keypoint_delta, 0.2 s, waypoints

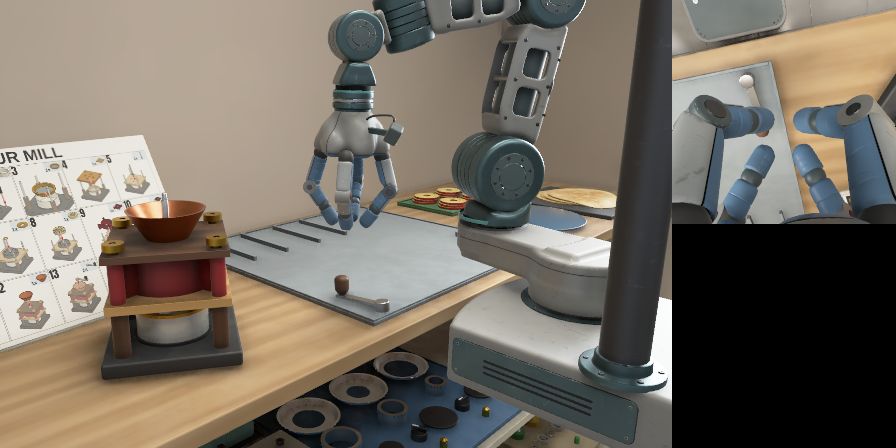R 20 226 902, -3 100 -1, -98 -2 19, 31, tips 0 -25 156, 25 0 156, 0 25 156, -26 0 156. Base. Camera 397, 0 26 97, 100 0 0

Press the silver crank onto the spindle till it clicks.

R543570524521497502507503482t500497502i504500502m500504502r498500502 B500500500
